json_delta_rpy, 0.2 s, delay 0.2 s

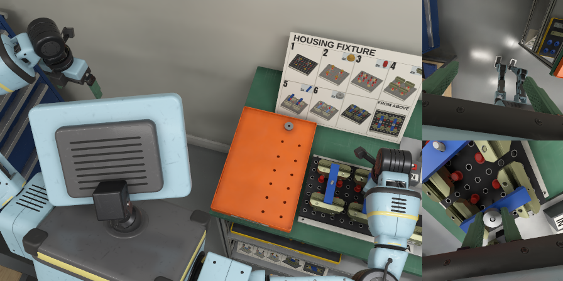R 483 -544 101, 0 0 -100, 95 -31 0, 28. L 414 293 361, 0 0 -100, 0 -100 0, 110. Base. Camera -37 -343 1294, 40 22 -89, 35 -93 -8

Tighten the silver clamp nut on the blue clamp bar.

{"right": {"grip": 0.39}}
